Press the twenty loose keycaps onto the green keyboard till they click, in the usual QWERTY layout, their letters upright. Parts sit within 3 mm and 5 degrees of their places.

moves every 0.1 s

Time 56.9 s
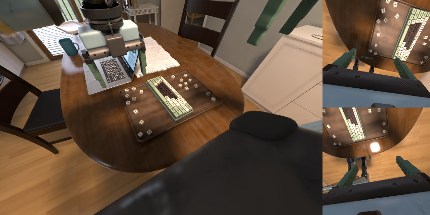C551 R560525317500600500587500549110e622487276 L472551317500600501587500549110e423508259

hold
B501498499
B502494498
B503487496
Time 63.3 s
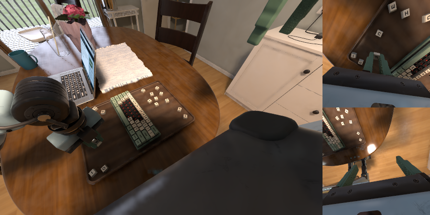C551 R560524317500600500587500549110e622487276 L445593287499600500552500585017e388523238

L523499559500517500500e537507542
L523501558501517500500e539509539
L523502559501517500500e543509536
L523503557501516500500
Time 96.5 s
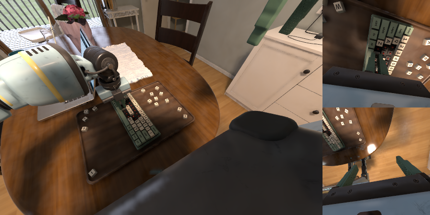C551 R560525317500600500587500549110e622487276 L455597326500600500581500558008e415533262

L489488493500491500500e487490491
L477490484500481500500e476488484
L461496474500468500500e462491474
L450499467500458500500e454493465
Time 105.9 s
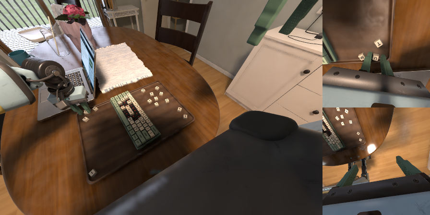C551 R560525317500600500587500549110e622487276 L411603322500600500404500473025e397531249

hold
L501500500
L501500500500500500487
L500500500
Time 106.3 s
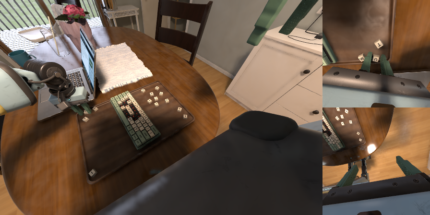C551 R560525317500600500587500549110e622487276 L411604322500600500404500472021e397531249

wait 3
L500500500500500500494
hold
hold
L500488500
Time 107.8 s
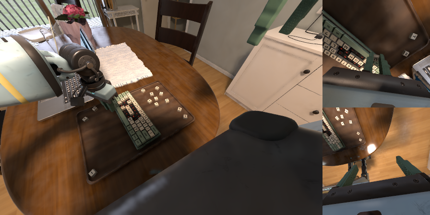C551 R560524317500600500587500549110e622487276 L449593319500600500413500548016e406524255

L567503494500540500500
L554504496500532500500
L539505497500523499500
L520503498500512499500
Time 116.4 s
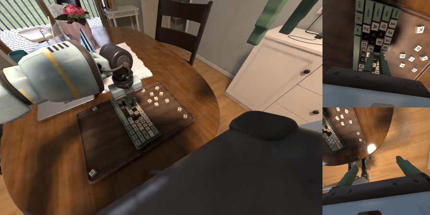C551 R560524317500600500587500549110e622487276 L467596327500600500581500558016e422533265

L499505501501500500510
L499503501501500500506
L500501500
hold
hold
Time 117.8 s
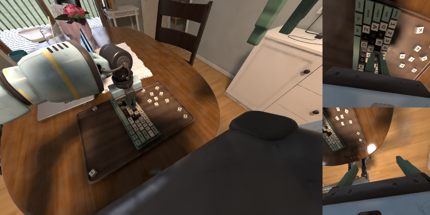C551 R560524317500600500587500549110e622487276 L466596327500600501581500558004e422533265

hold
hold
L500504500
L500507500
L499511500
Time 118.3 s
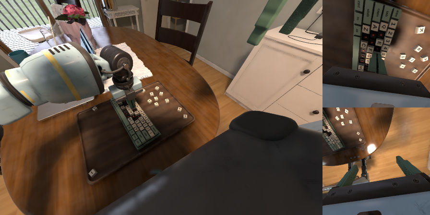C551 R560524317500600500587500549110e622487276 L466597327500600501581500558002e422533265

L499513500
L499514500
hold
hold
L499502500499500501519
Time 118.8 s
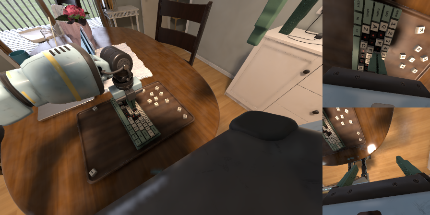C551 R560525317500600500587500549110e622487276 L466597327500600501581499558002e421534266

L499492498499501501500
L495488488500506500500
L491490474500514499500e474489487
L485496458500523499500e462489479
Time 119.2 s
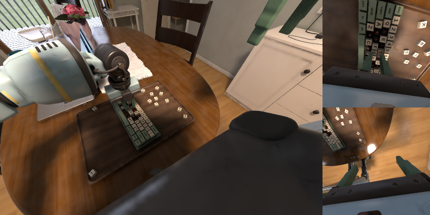C551 R560525317500600500587500549110e622487276 L464594322500600501587500550021e416531262

L480499448500529500500
L478500443499532500500
L479500441499533500500
L479499441499534500500
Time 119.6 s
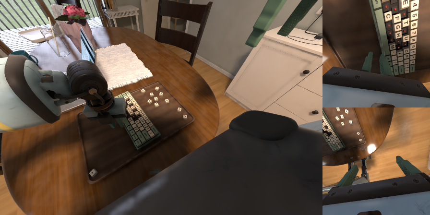C551 R559525317500600500587500549110e622487276 L456594298500600501600500506021e397529250

L479500441499534500500
L478503441499533500500
L479506443500532500500e470500459
L483510453499527500500
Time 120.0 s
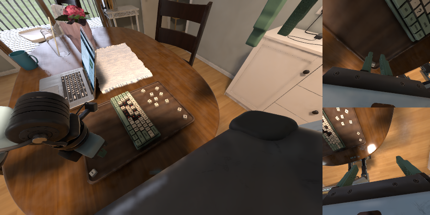C551 R559525317500600500587500549110e622487276 L447595273500600501591500459021e383529233

L488511466499520501500
L494508482499510501500
L498504494
hold
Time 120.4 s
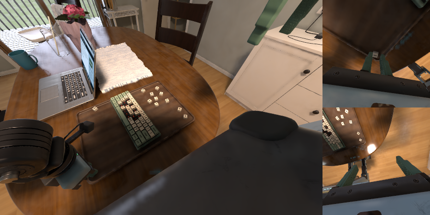C551 R560524317500600500587500549110e622487276 L444598264500600501582501443021e379530226

L500500500500500500500
hold
L500501500
L499506501
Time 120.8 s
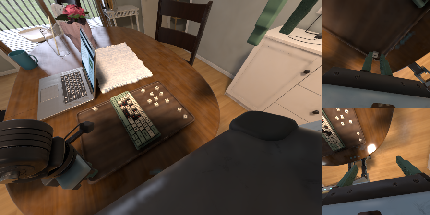C551 R560524317500600500587500549110e622487276 L444598264500600501582501443021e379530226

L499512501
L499514500
L500512500
hold
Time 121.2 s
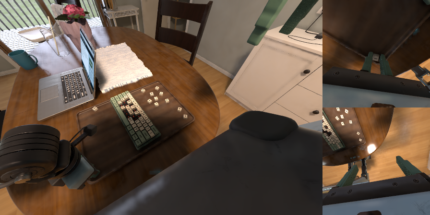C551 R560524317500600500587500549110e622487276 L444603264500600501582500443021e379534226

hold
L500500500
L500500500500501500491
hold
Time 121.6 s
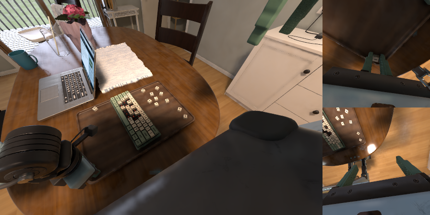C551 R560524317500600500587500549110e622487276 L444604264500600501582501443020e379534226

hold
hold
L500500500500500500494
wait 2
L500489500
L501477502500498500500
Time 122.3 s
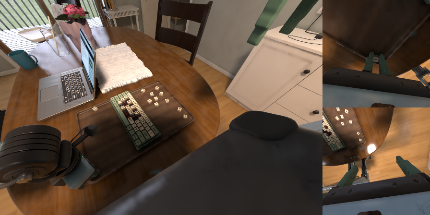C551 R560524317500600500587500549110e622487276 L444602264500600501582500442016e379533226

L508473513500491500500
L515477526500482500500e516484524
L524487543500471500500e527488539
L532496556500463500500e536494547
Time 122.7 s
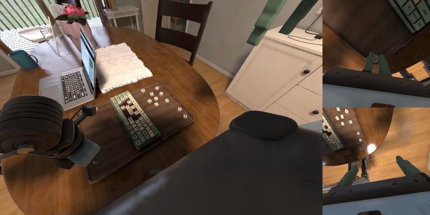C551 R560525317500600500587500549110e622487276 L450593275500600500594500465016e385527235

L535500562500459500500e542498549
L536500563501458500500
L535501561501459500500
L534503559501460500500
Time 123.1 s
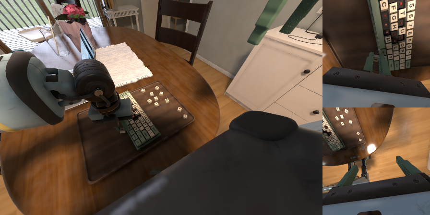C551 R560524317500600500587500549110e622487276 L463592298500600499599500517016e405527255

L528505550501467500500
L520505536502476500500
L509504519502487500500
L502502506
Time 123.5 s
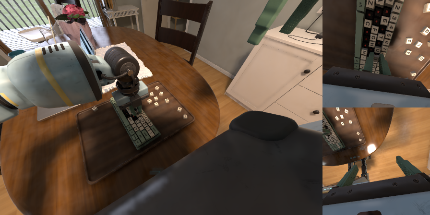C551 R560524317500600500587500549110e622487276 L474594317500600500582500558016e419530264

hold
hold
L500503500
L500506500
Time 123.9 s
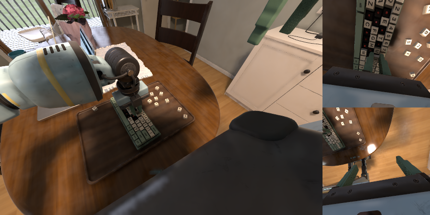C551 R560524317500600500587500549110e622487276 L474594317500600501581500558016e419530264

L500507500
L500505500500500500510
L500503500500500500506
hold
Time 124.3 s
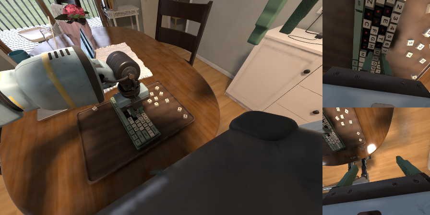C551 R560524317500600500587500549110e622487276 L474597317500600501581500558022e419531264

hold
L500499500
L502497497
L504496494
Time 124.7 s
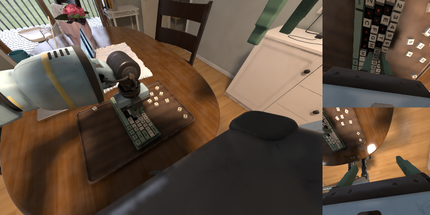C551 R560524317500600500587500549110e622487276 L474596316500600501581500558022e419531264

hold
hold
L500500500
hold
L500500500499500500484
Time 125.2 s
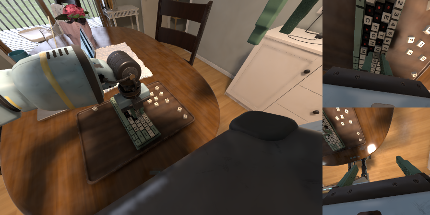C551 R560524317500600500587500549110e622487276 L475596315500600501581500558022e419530264

hold
L500500500500500500500
hold
L500500500
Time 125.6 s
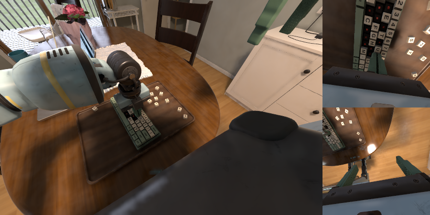C551 R560524317500600500587500549110e622487276 L475596315500600500581500558002e419530264

L500503500
L501507500
L501511500
L500513500
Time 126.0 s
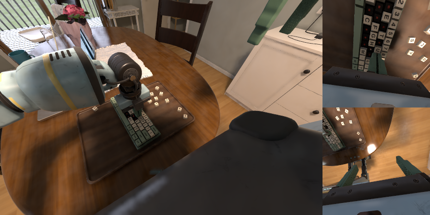C551 R560524317500600500587500549110e622487276 L475597316500600501581500558002e419531264

L500514500
hold
hold
L500501500499500500523
L499488498e498491498
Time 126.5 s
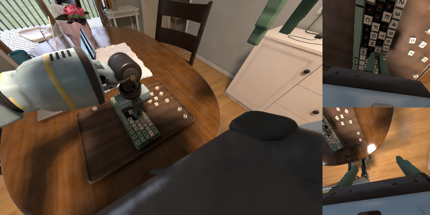C551 R560524317500600500587500549110e622487276 L475597315500600500581500558010e419531264

L492479492e488484492
L482475483e478482487
L469475473e466482478
L461474466
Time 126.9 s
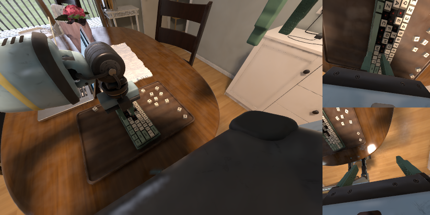C551 R559525317500600500587500549110e622487276 L465587307500600501581500558025e410525258

L457471462
L457469461
L456467461499500500500
L457467461e465486453
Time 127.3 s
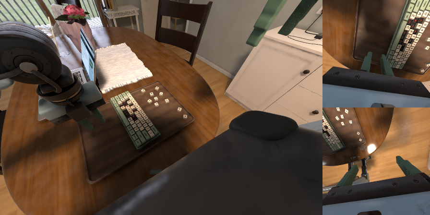C551 R559525317500600500587500549110e622487276 L449575292500600501581500558025e392519241

L457467461e470485451
L457467461
L456466461
L456468461
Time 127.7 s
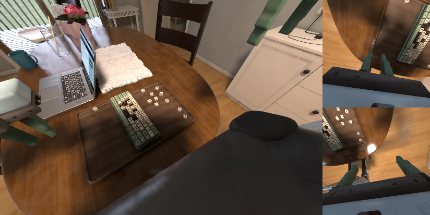C551 R560525317500600500587500549110e622487276 L431561276500600501581500558025e380514219

L456467462e483498447
L458468463e488498450
L466473469e492501460
L475481477e495502471
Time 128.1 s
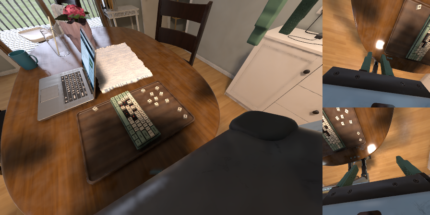C551 R560524317500600500587500549110e622487276 L413547259500600501581500558025e374514199

L486490489
L495496497
hold
hold
hold
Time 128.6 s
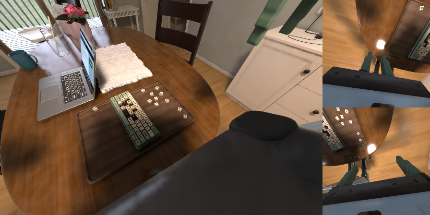C551 R560525317500600500587500549110e622487276 L411546257500600500581500558025e373514195

R501501500500501500500
R504502502500502501500
R507504504500505502500
R510507505499508502500
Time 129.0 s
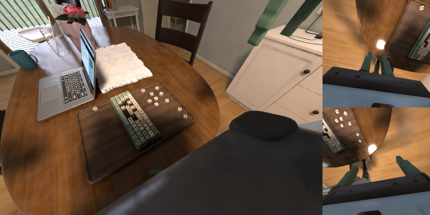C551 R562526318498600500590502544110e623489276 L411546257500600500581501559025e374514195

R513511506499510503500
R516514508499512504500
R517518509498514504500
R516522510497515504500e516528505
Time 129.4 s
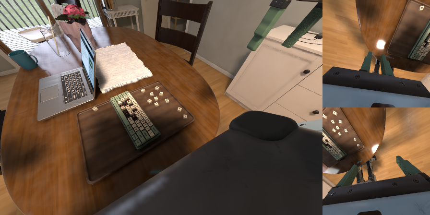C551 R568532321492600498596508526110e629497276 L411546257500600500581500559025e373514195

R514526510496516505500e516533507
R512530510495516505500e514536509
R508533510495517504500e512538511
R503536510494516503500e509541515
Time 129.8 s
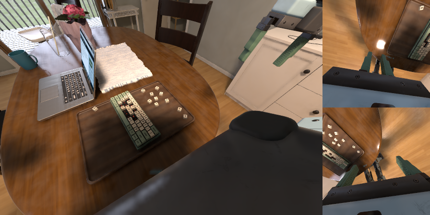C551 R572545326484599494599516502110e635512280 L411546257500600500581500559025e373514195

R496538510494515503500e504540518
R489539509493514502500e500541521
R483538507493512501500e495541525
R477537506494510500500e490538528
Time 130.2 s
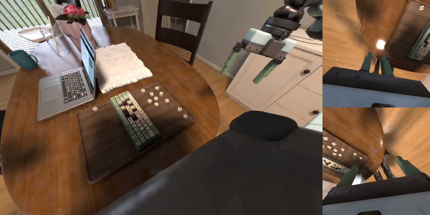C551 R566562329480597487597518481110e635530289 L411546257499600500581500559025e373514195

R471534505495509499500e485534528
R467532503496508498500e481531530
R464528502497506496500e477526531
R462524500499505495500e473519531
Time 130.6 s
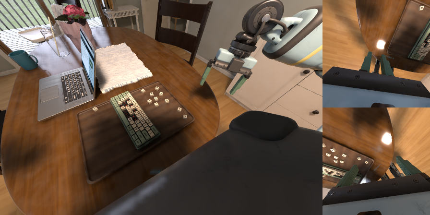C551 R551575331482597484595512470110e627543302 L411546257499600500581501559025e373514195

R461520499501504495500e472514529
R462517497502503495500e471510527
R465514497503503494500e469506526
R468511496503502494500e471502523
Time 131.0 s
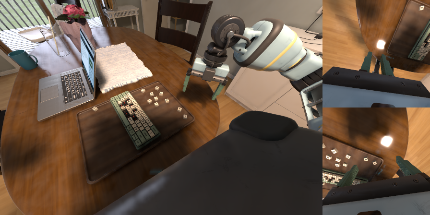C551 R536581329490599488594505466110e615548314 L411546257499600500581501559025e374514195

R471508496504502495500e472499520
R474506497505502496500e476497516
R478505497505501496500e477496514
R482504497505501496500e479495512
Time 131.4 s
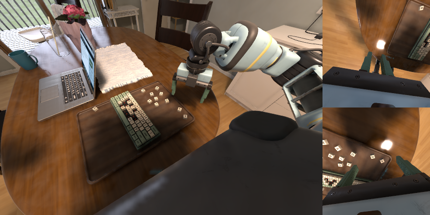C551 R526584328496600494593502464110e603547321 L411546257499600500581501559025e374514195

R486503498505501497500e483496509
R490502499504500498500e488496506
R494501499502500499500e494497503
hold
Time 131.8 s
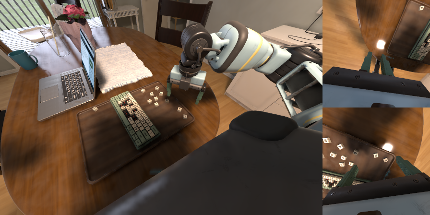C551 R522585327500600500593500464110e598546324 L411546257499600500581501559025e373514195

hold
hold
hold
R499513499500499500460
R499525498501498500460
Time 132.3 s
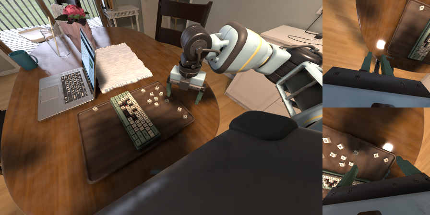C551 R522585327499600500593500464110e598546324 L411546257500600500581501559025e373514195

R499531498501498499460
R499529498500499500460
R499518499500500500460
R500506500500500500465
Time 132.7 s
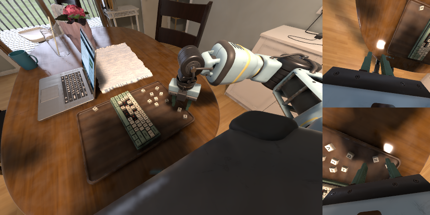C551 R521598326500600500594500466046e598551324 L411546257500600500581501559025e373514195

hold
hold
R500507500
R500513500
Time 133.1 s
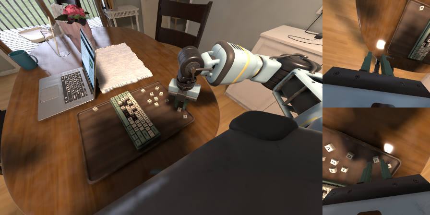C551 R521599326500600500594500466025e598551324 L411546257500600500581501559025e373514195

R500514500
R500511500501500500500
hold
R500502500
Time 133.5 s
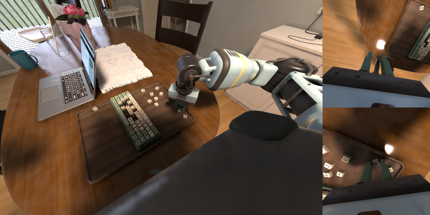C551 R521604326500600501594500466025e598553323 L411546257500600500581501559025e373514195

R500500500
R500500500500500500487
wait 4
R500500500500500500494
hold
hold
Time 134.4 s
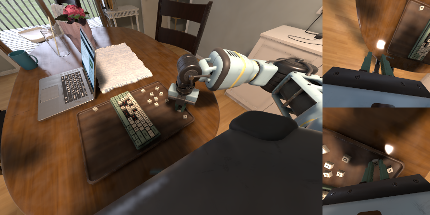C551 R521604326500600501594500466017e599553323 L411546257500600500581501559025e373514195

R500488500
R497477499
R486473497500503500500e485488509
R470476493499507500500
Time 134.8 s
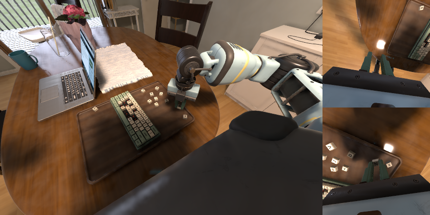C551 R518596326500600501593501464017e596550325 L411546257499600500581501559025e373514195

R452486489499513500500
R438495486500518500500
R433500485500520500500
R432501484500520501500
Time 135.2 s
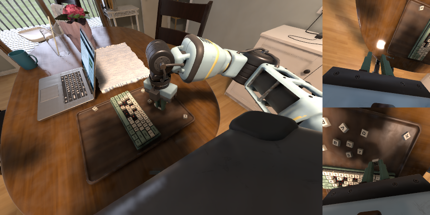C551 R495592320500600500582500443017e571551331 L411545257499600500581501559025e374514195

R432502484501520501500
R435503485501520500500
R447505488500516500500
R462505491500511501500
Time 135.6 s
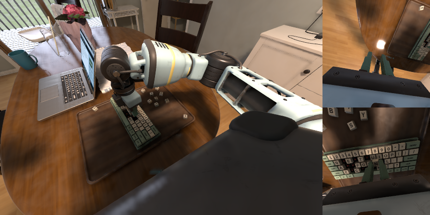C551 R469593314501600500564500423017e543551329 L411546257499600500581501559025e374514195

R480504496500506501500 L501500500
hold
hold
R500500500
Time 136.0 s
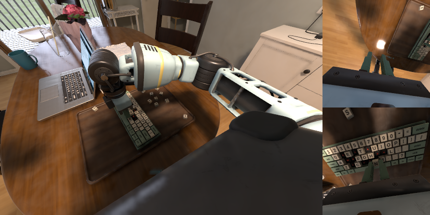C551 R463594312500600500559500420017e539552328 L411545257499600500581501559025e374514195

R500500500
R500503500
R501505501501500500500
R501506501
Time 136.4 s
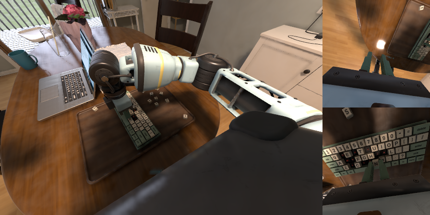C551 R463595313500600501560501420017e539552328 L411546257500600500581501559025e374514195

R500505500500500500510
R500503500500500500505
hold
R500500500
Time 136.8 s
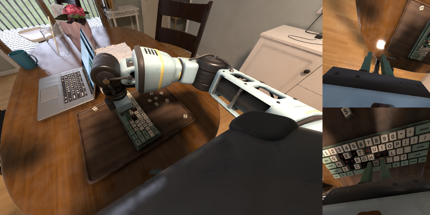C551 R463596313500600501560501420022e539553328 L411546257500600500581501559025e374514195

hold
R501498500
R501496500
R501496501
hold
